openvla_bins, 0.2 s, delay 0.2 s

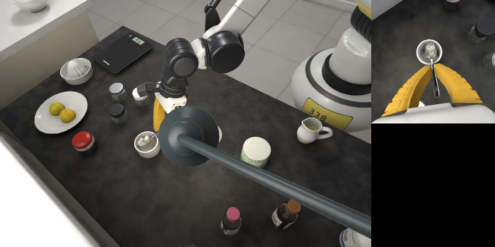R -77 27 741, -25 69 68, -48 -70 53, 5. Camera 666, -9 -56 -82

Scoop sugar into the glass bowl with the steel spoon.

129 127 126 120 115 138 0
